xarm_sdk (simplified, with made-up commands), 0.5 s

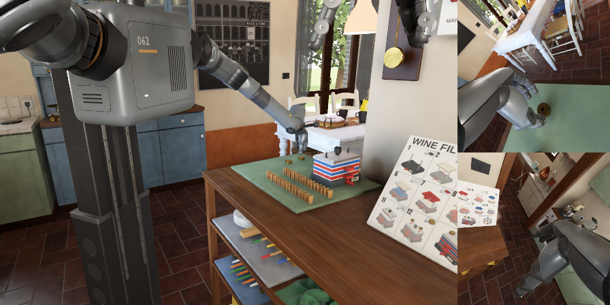R 554 -145 521, 0 0 -100, 100 0 0, 96, tips 17 -13 122, 29 106 123, 6 107 125, -18 107 121. L 291 829 65, 0 0 -100, 5 -100 0, 46, tips 17 -15 124, 26 -78 125, 6 -78 125, -15 -79 121. Base. Camera 569 -582 499, -42 86 -30, 90 43 -3
right.set_servo_cartesian([554.4, -145.2, 521.0, -179.9, 0.0, 90.0])
right.set_gripper_position(850)
right.move_thumb(16.9, -12.7, 121.9)
right.move_index(29.1, 106.0, 123.5)
right.move_middle(5.6, 107.0, 124.6)
right.move_ring(-18.0, 106.8, 121.1)
left.set_servo_cartesian([290.7, 829.2, 64.9, 179.9, 0.1, 3.0])
left.set_gripper_position(410)
left.move_thumb(17.0, -15.3, 124.1)
left.move_index(26.4, -78.2, 124.9)
left.move_middle(5.6, -78.0, 125.1)
left.move_ring(-15.4, -78.7, 120.7)
base.move(0.0, 0.0, 0.0)

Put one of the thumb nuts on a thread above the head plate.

right.set_servo_cartesian([553.7, -145.4, 521.3, -180.0, 0.0, 90.0])
left.set_servo_cartesian([291.9, 826.1, 46.9, 180.1, 0.1, 3.0])
left.set_gripper_position(414)
left.move_thumb(17.1, -15.1, 124.1)
left.move_index(26.1, -78.7, 124.9)
left.move_ring(-15.1, -78.9, 120.7)
